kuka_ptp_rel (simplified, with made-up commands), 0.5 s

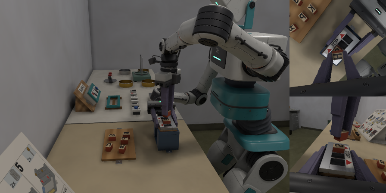R joints 14 14 -31 100 -88 66 -70, 364 107 88, -10 98 -17, 99 10 1, 70. L joints 119 33 -113 119 -71 73 44, 363 113 152, 0 0 -100, -57 -82 0, 29. Torso joints 321. Base. Camera 456 997 505, 0 -95 -31, -100 0 0

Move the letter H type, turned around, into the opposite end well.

R: PTP_REL {A1 -0.03, A2 -0.02, A3 -0.01, A4 -0.10, A5 0.01, A6 -0.01, A7 -0.12}
R: GRIP(50.0)
L: PTP_REL {A1 -2.56, A2 4.12, A3 1.91, A4 1.66, A5 -2.44, A6 2.23, A7 -40.89}
L: GRIP(13.8)
